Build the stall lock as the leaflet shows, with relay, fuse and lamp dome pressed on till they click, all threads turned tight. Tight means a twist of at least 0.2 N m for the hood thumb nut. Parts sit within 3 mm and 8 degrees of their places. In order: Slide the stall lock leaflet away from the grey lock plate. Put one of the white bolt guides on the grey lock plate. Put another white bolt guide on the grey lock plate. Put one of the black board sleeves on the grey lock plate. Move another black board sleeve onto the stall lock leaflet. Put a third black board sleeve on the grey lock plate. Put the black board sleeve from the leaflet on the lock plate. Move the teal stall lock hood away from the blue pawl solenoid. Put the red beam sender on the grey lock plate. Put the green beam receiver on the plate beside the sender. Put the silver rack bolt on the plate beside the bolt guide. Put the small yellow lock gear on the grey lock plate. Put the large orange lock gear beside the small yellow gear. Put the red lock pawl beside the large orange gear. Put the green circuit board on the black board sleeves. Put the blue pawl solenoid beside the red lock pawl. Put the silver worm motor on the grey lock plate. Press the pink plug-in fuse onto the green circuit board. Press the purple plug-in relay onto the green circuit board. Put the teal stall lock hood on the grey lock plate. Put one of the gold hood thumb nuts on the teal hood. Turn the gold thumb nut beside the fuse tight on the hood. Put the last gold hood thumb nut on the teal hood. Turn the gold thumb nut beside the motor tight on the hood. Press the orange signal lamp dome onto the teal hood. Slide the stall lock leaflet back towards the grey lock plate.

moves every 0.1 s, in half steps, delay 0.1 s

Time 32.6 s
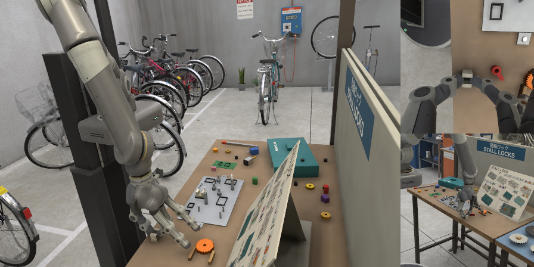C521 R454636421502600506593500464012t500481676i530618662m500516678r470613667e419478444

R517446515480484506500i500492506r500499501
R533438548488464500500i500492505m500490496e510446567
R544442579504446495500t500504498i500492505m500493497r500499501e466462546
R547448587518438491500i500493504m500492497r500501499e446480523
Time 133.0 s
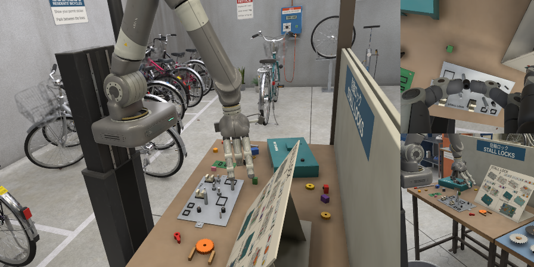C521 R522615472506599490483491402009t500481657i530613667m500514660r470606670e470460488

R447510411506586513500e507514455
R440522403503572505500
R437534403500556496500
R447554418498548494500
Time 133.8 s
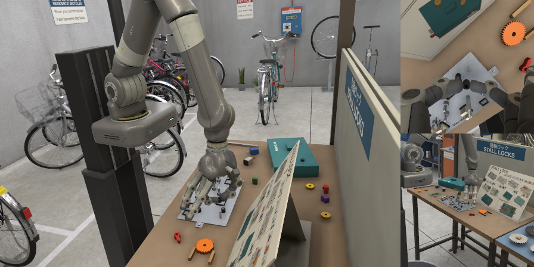C521 R503630438495600498408495460009t500481657i530613667m500514660r470606670e476471467

R500512496
hold
R499498503500500500500
R500500500
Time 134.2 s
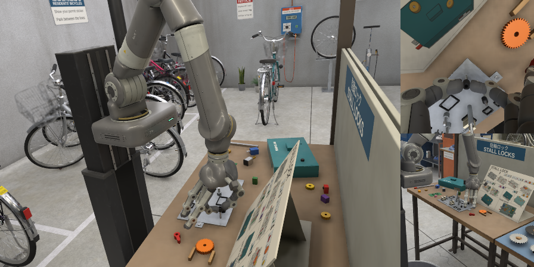C521 R503635436495600498406495466009t500481657i530613667m500514660r470606670e479474463

Ri500501499r500502499
Rr500504498
hold
Ri500502499r500504498
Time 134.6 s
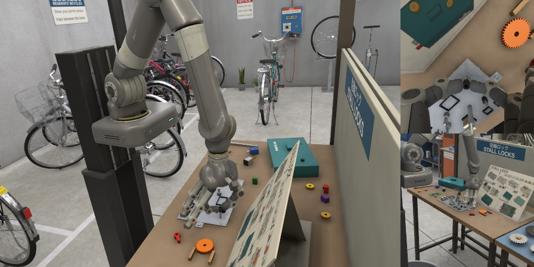C521 R503635436495600498406495466009t500481657i530613667m500514660r470608670e479474463

Ri500503498r500503498
Rr500503498
Rr500503498
Ri500501499r500503498
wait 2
R500504500
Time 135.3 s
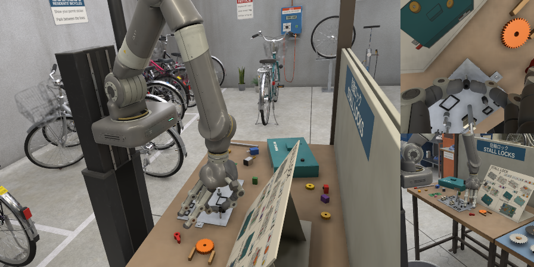C521 R503635436495600498406495466009t500481657i530614666m500514660r470614665e479474463

R500508500
R500506500
R500504500
R500506500
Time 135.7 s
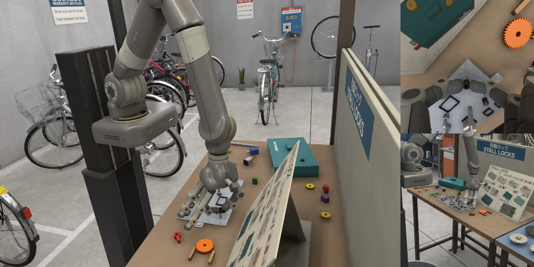C521 R503636436495600498406495466009t500481657i530614666m500514660r470615665e480475463

R500508500
R498514501
R498520501
R500520500
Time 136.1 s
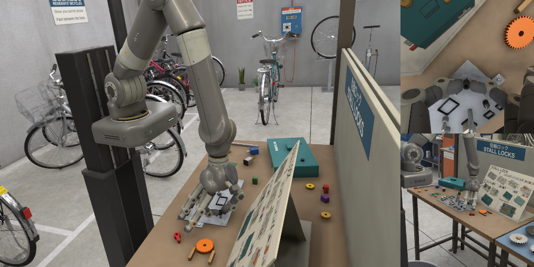C521 R502639436495600498406495466009t500481657i530614666m500514660r470615665e481477462

R502516499
R500510500
hold
hold
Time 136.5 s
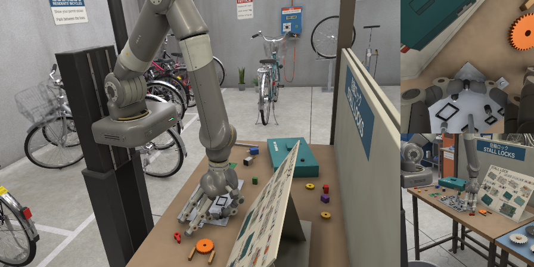C521 R502642436495600498406495466009t500481657i530614666m500514660r470615665e484479460

hold
Rt500501499i500501499m500498499r500502499
Rt500500499i500501500m500499500r500499500
Rt500498500i500501500m500501500r500499500
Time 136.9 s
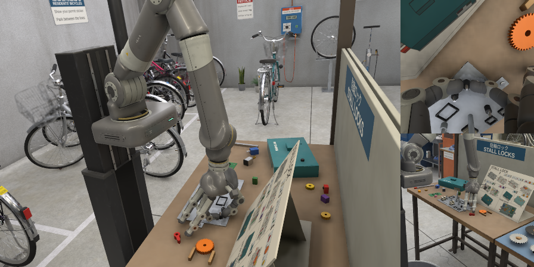C521 R502642436495600498406495466010t500481657i530613667m500514660r470616665e484479460

Rt500497500m500503500
Rt500496500m500504499r500501500
Rt500496500m500504500
Rt500498500i500505496m500504500r500504497
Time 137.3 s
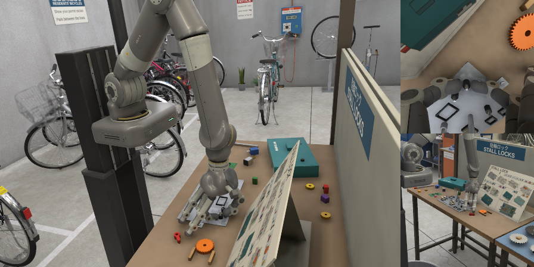C521 R502642436495600498406495466016t500478657i530613667m500517660r470616665e484479460

Ri500507494m500503500r500506495
Ri500509492r500505496
Ri500509492
Ri500509492r500505496
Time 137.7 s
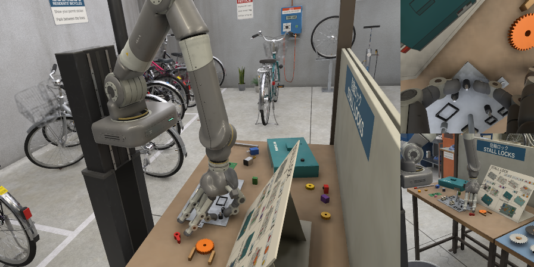C521 R502642436495600498406495466021t500476657i530616664m500520660r470619662e484479460

Ri500507494r500505496
R500494500i500506495
R500488500i500503497
R500474500i500504496
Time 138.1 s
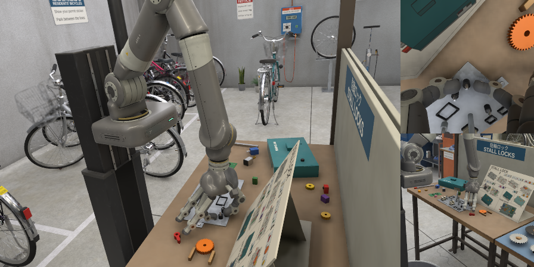C521 R502641436495600498406495466021t500476657i530622660m500520660r470624658e483479461

R498458501r500501499
R498448501501500497500
R497448499503500493500
R499460498503500491500e447472496
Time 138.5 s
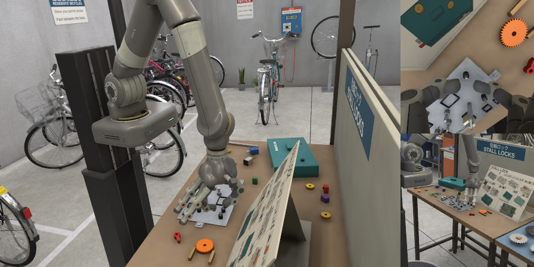C521 R502632436497600498406496466021t500476657i530624657m500520660r470625657e478473464

R499482498e470488493
Re492498495
hold
hold
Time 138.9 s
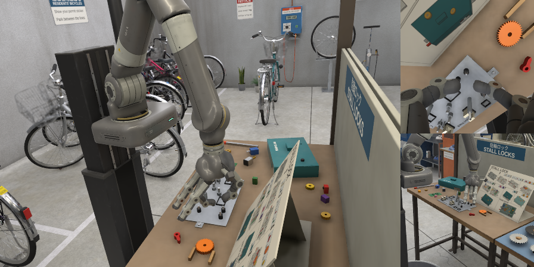C521 R502628436500600500406500466021t500476657i530625657m500520660r470625657e471469464

Rt500498504m500503503
Rt500484515m500518513
Rt500461522m500543521
Rt500444517m500557516
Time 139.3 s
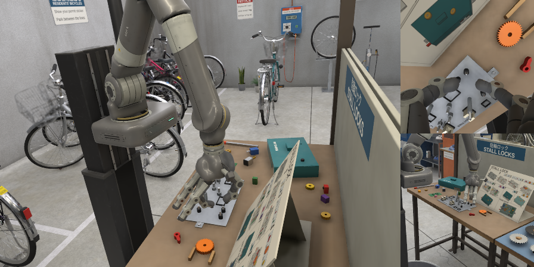C521 R502628436500600500406500466038t500469666i530625657m500530669r470625657e471469464

Rt500446505m500551505
Rt500466498m500531497
Rt500481496m500514497
hold
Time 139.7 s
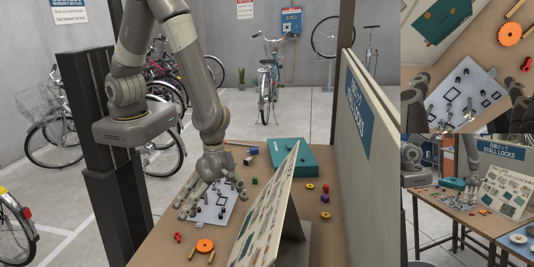C521 R502628436500600500406500466152t500412678i530625657m500587679r470625657e471469464

hold
R503486508500496500500t500508499m500491500
R508474519500488500500t500512499m500488500
R524476551500464500500t500510499m500489500
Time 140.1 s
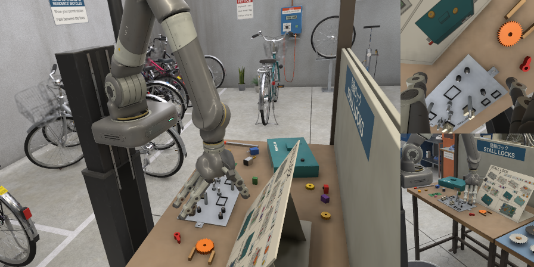C521 R503626437500600500407500463150t500412677i530625657m500585679r470625657e470468465

R539486587501442502500t500508498m500490499
R549492602501430502500t500508499m500489499
R556492602500426500500t500508500m500489500
R560494597500424500500t500507500m500488500e519500526
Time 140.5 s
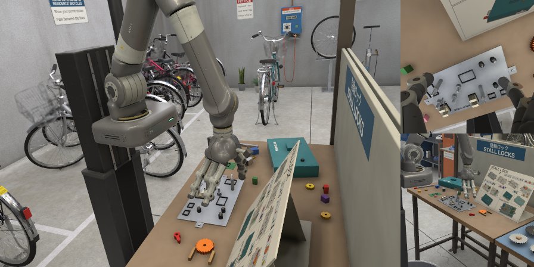C521 R512623456500600500432500427124t500424676i530625657m500571678r470625657e471465473

R569494591500424500500t500507500m500488500
R576494584502424499500t500507500m500488500
R583492580503424501500t500508500m500488500
R586492578503424501500t500508500m500488500
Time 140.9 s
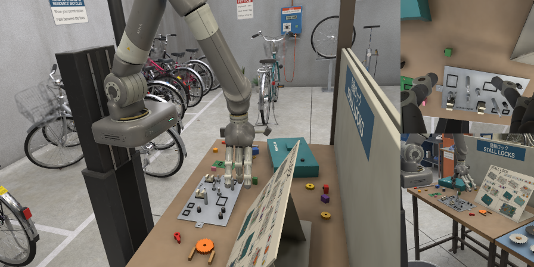C521 R527621475500600499485499401103t500431676i530625657m500557678r470625657e477466479

R588494574502424499500t500509500m500488500
R588494574502424499500t500509500m500488500
R588492574500424500500t500510500m500488500
R589492571500424500500t500510500m500488500e547538498
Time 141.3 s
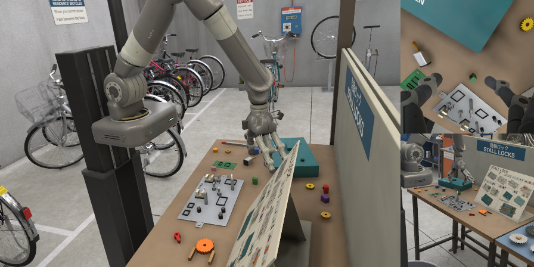C521 R547620492499600500543500410079t500440676i530625657m500543678r470625657e486472481

R590494573502424499500t500510500m500488500
R591494570502424499500t500511500m500495500
R589492571502426499500t500511500m500495500
R584494567502430499500t500512500m500497500
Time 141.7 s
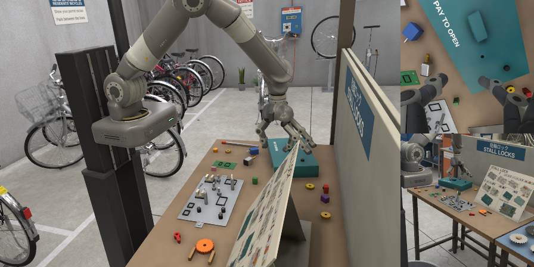C521 R566618508499600500586501449057t500452676i530625657m500532678r470625657e497481481

R573498558501438497500t500512500
R549508540501456497500t500512500
R526516521499476498500t500504499i500499501m500493498r500499501
R510512508t500514496i500495505m500476492r500495504
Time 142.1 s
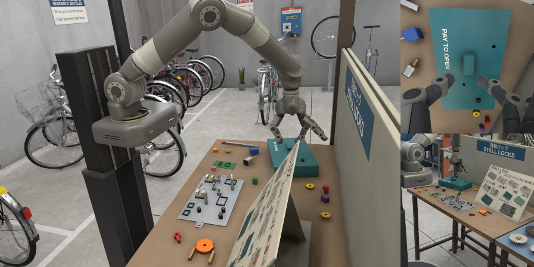C521 R580619520499600500599501487041t500465676i530625657m500529678r470625657e507491485

R503504501t500504499i500500501m500497499r500499500
R499500498502500499500t500514497i500496503m500487496r500496503
Rt500498501i500502498m500514504r500503497
Ri500503497r500503498
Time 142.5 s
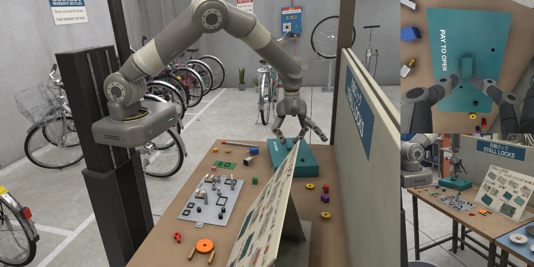C521 R581620520500600500599500489018t500474674i530620661m500515674r470621659e508493486

Rt500495502i500503497
R498502501i500505496
R498508501
R497516499i500503497
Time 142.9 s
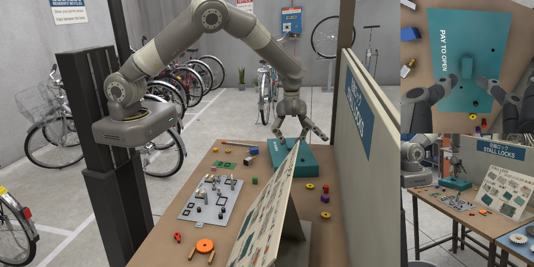C521 R581620520500600500599500489035t500470676i530620661m500528678r470625657e508493485

R499520498i500504496
R500520500
R501518502
R500514500
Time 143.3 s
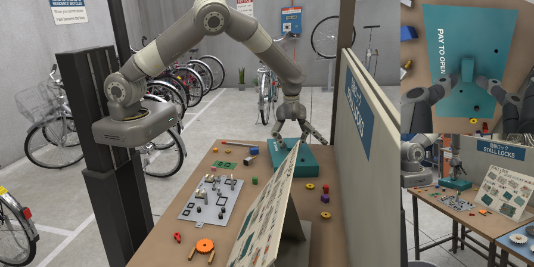C521 R581625520500600500599500489035t500470676i530621661m500528678r470625657e510495486

R500508500
hold
hold
R499500498
hold
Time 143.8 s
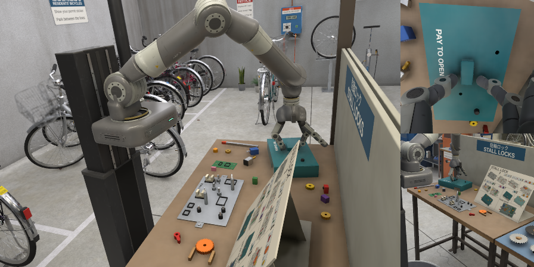C521 R581626520500600500599500489035t500470676i530621660m500528678r470625657e511496486

hold
Rt500505500i500504496m500496500
hold
Rt500505500m500496500
Rt500505500i500504496m500496500
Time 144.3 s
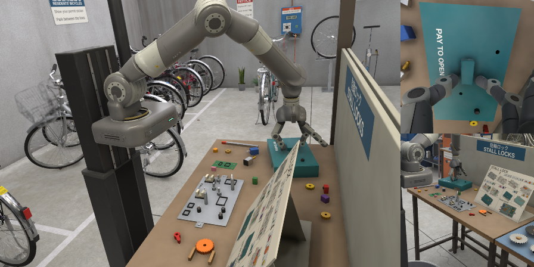C521 R580626520500600500599500489030t500472676i530621661m500526678r470625657e511496486

Rt500505500m500496500
Rt500505500m500496500
Rt500499500m500496500
Rt500501500m500501500
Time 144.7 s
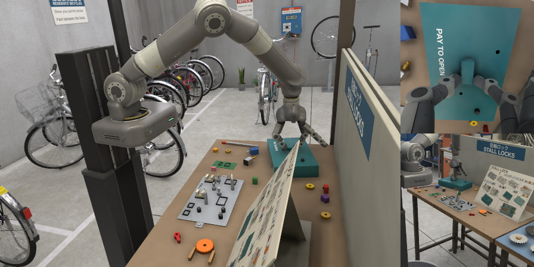C521 R580626520500600500599500489022t500476676i530620661m500521678r470625657e510496486

Rt500508497i500503497m500490496r500498502
Rt500516494i500499500m500480492r500494505
Rt500520492i500496503m500472488r500492506
Ri500494504r500492506
Ri500496503r500492506
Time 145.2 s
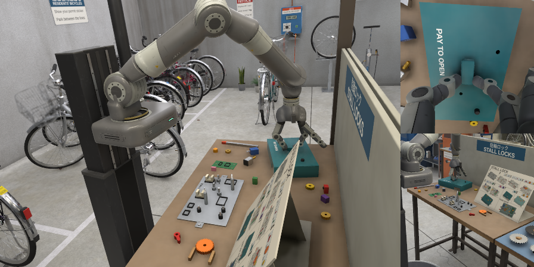C521 R580626520500600500599500489018t500478675i530615665m500519677r470619661e511496486

Ri500498502r500492505
R500484500r500492505e496494493
R500456500i500500499r500492505e486480493
R496440517500484500500i500499500r500492505
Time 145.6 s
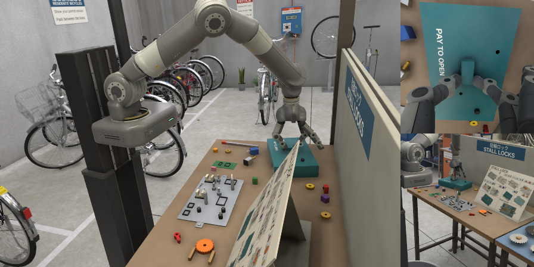C521 R580626520500600500599500489018t500478675i530609670m500519677r470611667e510496485

R486446545500452500500i500497502r500492505
R489466564500424500500i500493504r500492504
R501484568500408500500r500493504
R520496556500404500500i500497502r500494503e527536504
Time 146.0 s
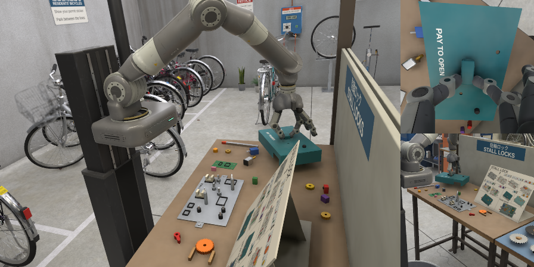C521 R579616526500600500599500513018t500478675i530607670m500519677r470602673e507491487

R539498542500406500500i500497501e532550501
R554504525500412500500e535556506
R559518514500422500500e536560515
R554532506500438500500i500497501
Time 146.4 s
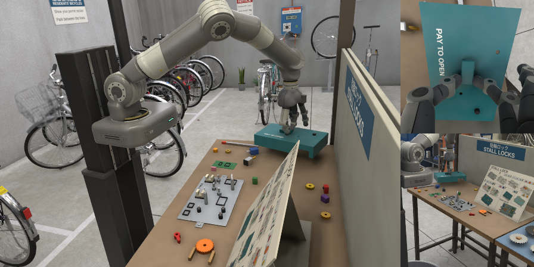C521 R586615538500600500560500580018t500478675i530600674m500519677r470595676e514501488

R532544501502466499500i500496502
R509542499
R499526498
R497508499
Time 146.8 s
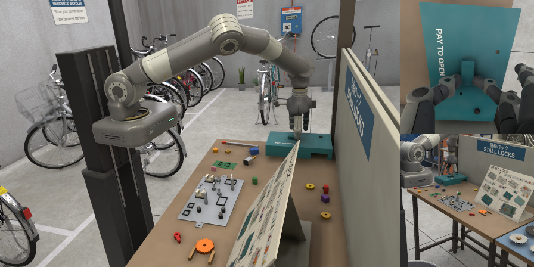C521 R594624539499600500534500594018t500478675i530596676m500519677r470595676e519512491

R498500501
R499500498
hold
hold
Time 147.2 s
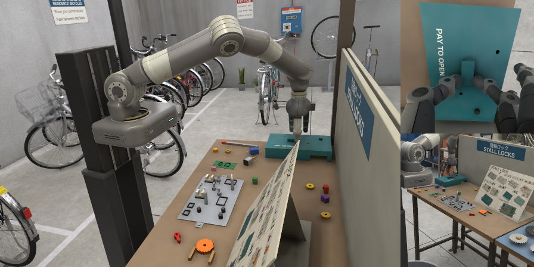C521 R594626539500600500534500594018t500478675i530595676m500519677r470595676e520513491

R500500500t500517494i500499500m500476490
Rt500508497m500489496
Rt500499500i500501500m500501500
Rt500498500i500501500m500502500
Rt500497500m500503500
R498500501t500497500m500503500
Rt500497500
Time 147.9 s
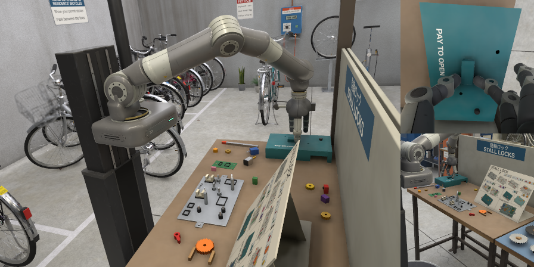C521 R594626539500600500534500594023t500476676i530596676m500522677r470595676e520513490

hold
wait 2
R499498498
R499492498
R500486500i500509495r500510495
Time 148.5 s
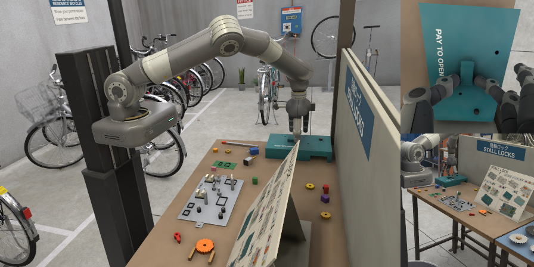C521 R594626539500600500534500594028t500473676i530596676m500524678r470595676e520512490

R501476497i500517490m500501500r500517491
R502468492498498501500t500499500i500517490r500517490
R507466470500490500500i500516489r500516489
R513466439500482500500i500514490m500501500r500512491
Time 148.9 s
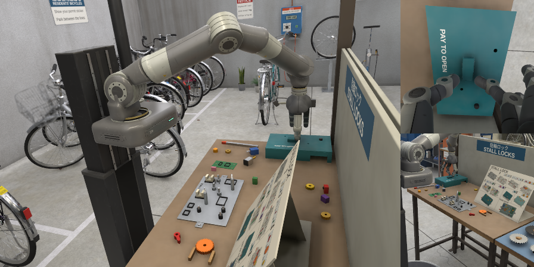C521 R594621538500600500534500594029t500473676i530609669m500525678r470609669e518510490

R517470423500478500500i500511492r500511491
R518472424500478500500r500507494
R513476439500482500500i500502498
R510482453500486500500i500502498r500502498
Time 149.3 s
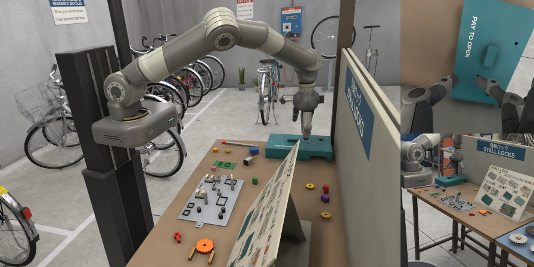C521 R597614523500600500519500598030t500472676i530623658m500525678r470622659e516507483

R505490471498492501500
hold
R500500500
R501500502500500500500
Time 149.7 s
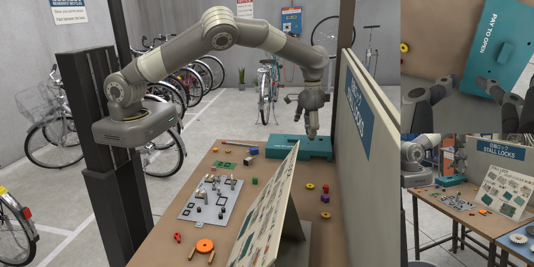C521 R599612516500600500512500599030t500472676i530622659m500525678r470624657e514506480

R500500500i500503497
hold
B494500500
B480500500
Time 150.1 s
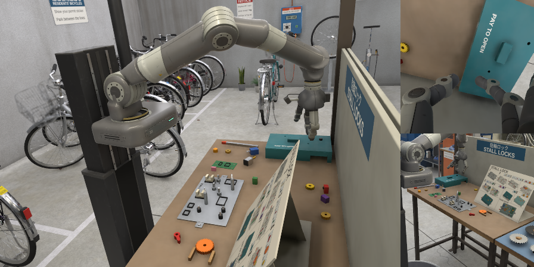C521 R599612517500600500512500599030t500472676i530622659m500525678r470624657e515506480

B465500500
B457500500
B457500500
B467500500
